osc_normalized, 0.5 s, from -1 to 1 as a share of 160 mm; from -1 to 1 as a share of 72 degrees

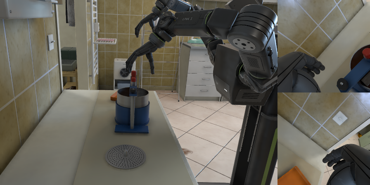R 481 -207 1177, 0 0 -100, 100 -6 0, 76, tips 13 -5 104, 18 83 106, 3 84 105, -10 84 102, -24 84 88. L 509 148 1074, 0 0 -100, -100 9 0, 76, tips 13 5 104, 18 -83 106, 3 -84 105, -10 -84 102, -24 -84 88. Base. Camera 538 997 1275, -3 -95 -32, -100 1 4

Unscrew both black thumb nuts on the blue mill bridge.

[0.132, 0.348, -0.291, -0.003, -0.001, -0.271, 0.08, 0.007, 0.153, -0.014, -0.001, -0.097, -0.005, 0.000, -0.071, 0.000, 0.000, -0.073, 0.000, 0.003, -0.072, 0.015, 0.066, -0.020, -0.057, -0.005, 0.001, -0.289, 0.08, 0.007, -0.153, -0.014, -0.001, 0.097, -0.005, 0.000, 0.071, 0.000, 0.000, 0.073, 0.000, 0.003, 0.071, 0.014, 0.000, 0.000, 0.000]
